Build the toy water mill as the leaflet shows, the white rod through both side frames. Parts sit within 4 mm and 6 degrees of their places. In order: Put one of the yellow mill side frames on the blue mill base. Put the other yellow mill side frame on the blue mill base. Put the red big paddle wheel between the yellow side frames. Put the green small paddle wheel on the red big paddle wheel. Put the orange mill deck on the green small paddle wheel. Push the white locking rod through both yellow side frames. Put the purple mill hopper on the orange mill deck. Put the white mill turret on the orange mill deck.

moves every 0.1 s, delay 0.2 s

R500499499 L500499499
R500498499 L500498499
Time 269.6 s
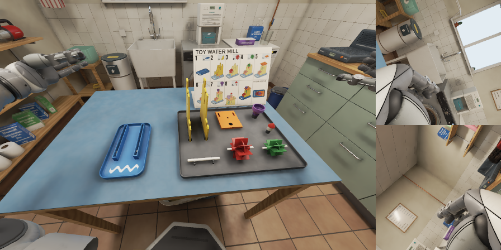C544 R609528330450484585586483548104t509490633i525612635m507613635r489613631e640608228 L422526349576484563559474423104t509510633i525388635m506387635r489387631e367494228 E504544

R500495499e500496500 L500495499e500496501
R500491499e499492500 L499491499e499492501
R500488499e499488500 L499487498e499488501
R499484499e500485500 L500484498e500485501
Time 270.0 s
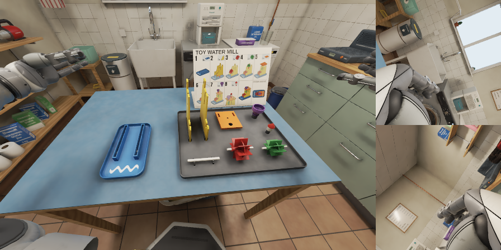C544 R609528330450485585586483548104t509490633i525612635m507613635r489613631e640608229 L422525349576484563559474423104t509510633i525388635m506387635r489387631e367494228 E504544

R499480498e500481500 L500480499e500481501
R500476498e501478501 L500477499e500479500
R500473499e502475503 L499473499e501477498
R500473499e503474503 L500473499e501477498
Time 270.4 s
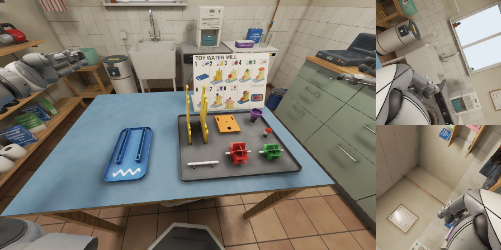C544 R609528330450485585586483548104t509490633i525612635m507613635r489613631e640609229 L422525349576484563559474423104t509510633i525388635m506387635r489387631e367495228 E504544

R500477499e501477501 L500476499e500479500
R500479499e500480500 L500479499e499480501
R500478499e499480500 L499479499e500479501
R500478499e500479501 L499479498e500479501
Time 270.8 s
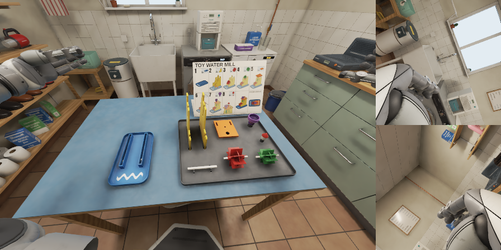C544 R609527330450485585586483548104t509490633i525612635m507613635r489613631e641608229 L422524349576484563559474423104t509510633i525388635m506387635r489387631e368494227 E504544

R500477499e500479501 L500477498e500479500
R500478498e499479500 L500478498e499479501
R500478498e499479499 L500478499e499478502
R499477499e500478500 L500477499e500478501
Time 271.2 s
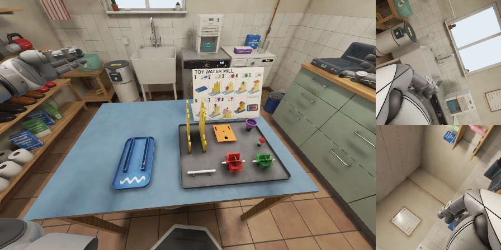C544 R609526330450485585586483548104t509490633i525612635m507613635r489613631e641608230 L422524349576484563559474423104t509510633i525388635m507387635r489387631e368494227 E504544

R499478499e500478501 L499478499e500479501
R500477499e501478501 L499478499e500479500
R500478499e500479500 L500478499e500479501
R500479499e499480500 L500479498e499479501
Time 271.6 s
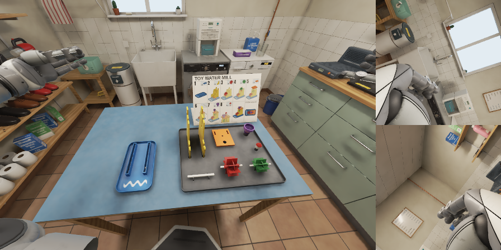C544 R609527330450485585586483548104t509490633i525612635m507613635r489613631e641608229 L422524349576484563559474423104t509510633i525388635m506387635r489387631e368494227 E504544

R500478498e499479500 L500478498e499479501
R500476498e500477501 L500476499e500478500
R499477499e500478500 L500477499e500479501
R500478499e500479500 L499478499e500479501
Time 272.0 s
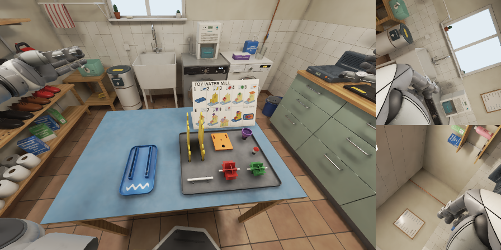C544 R609526330450485585586483548104t509490633i525612635m507613635r489613631e641608229 L422524349576484563559474423104t509510633i525388635m506387635r489387631e368494227 E504544

R500479499e499480499 L499479499e499479501
R500477498e500478500 L500478498e500478501
R499477498e500478501 L500477498e500478501
R500478499e500479500 L500478498e500479501
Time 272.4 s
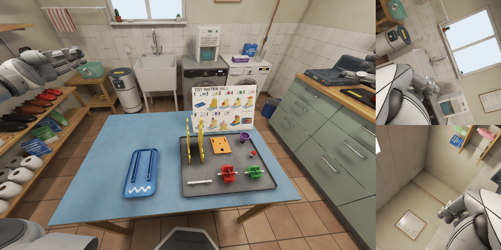C544 R609527330450485585586483548104t509490633i525612635m507613635r489613631e641608229 L422524349576484563559474423104t509510633i525388635m506387635r489387631e368494227 E504544

R500478499e500479500 L500478499e499480501
R500478499e500479500 L500478499e499479501
R499477498e500479501 L499477499e500479501
R500478498e500479500 L499478498e500479500
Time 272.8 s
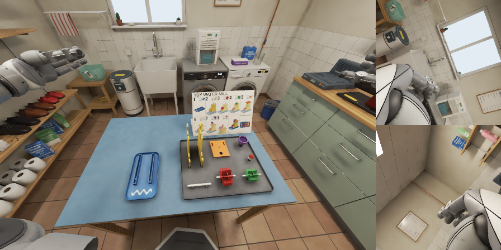C544 R609526330450485585586483548104t509490633i525612635m507613635r489613631e641608229 L422524349576484563559474423104t509510633i525388635m506387635r489387631e368494227 E504544

R500478499e500479500 L499478498e500479501
R500479499e499480500 L500479498e499479502
R500481499e498482498 L500481499e498479504
R500485498e497485496 L500485499e498481505
